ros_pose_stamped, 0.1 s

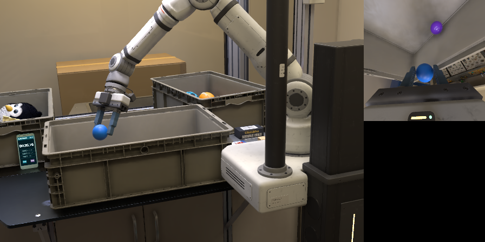R 325 540 222, -37 40 -84, -73 -68 -1, 46. Base. Camera -1005 674 626, 92 -27 -28, -30 -95 -5
pose: {position: {x: 0.3252, y: 0.5403, z: 0.2215}, orientation: {x: -0.880, y: 0.380, z: 0.261, w: 0.117}}
gripper: {position: 0.0463}
base: {forward: 0.0000, left: 0.0000, turn_left: 0.000}

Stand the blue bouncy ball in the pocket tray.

pose: {position: {x: 0.3250, y: 0.4870, z: 0.2415}, orientation: {x: -0.883, y: 0.382, z: 0.249, w: 0.108}}
gripper: {position: 0.0407}
base: {forward: -0.0001, left: 0.0000, turn_left: 0.000}
